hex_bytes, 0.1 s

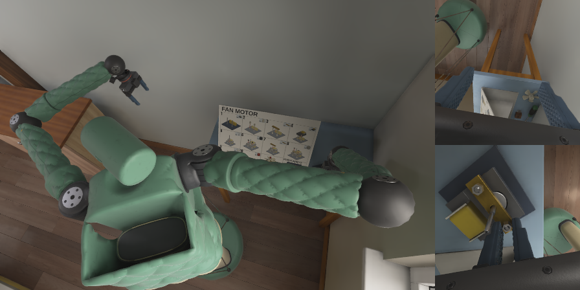R 385 1202 446, 0 100 0, -19 0 -98, 14. L -542 913 826, 19 98 -7, 36 0 93, 90. Base. Camera 1296, -13 87 48, 99 15 0

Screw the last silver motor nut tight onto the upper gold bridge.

8067FE8037FF7FF5EADF08008008008008008002F5800800800
